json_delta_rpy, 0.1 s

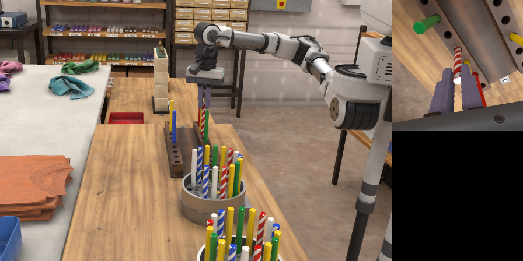R 665 -151 137, 0 -1 -100, 100 -3 0, 10. Base. Camera 463 1104 555, 16 -91 -37, -98 -19 4

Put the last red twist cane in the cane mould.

{"arm": {"position": {"x": -0.3, "y": 0.4, "z": 20.0}, "grip": 0.00}}
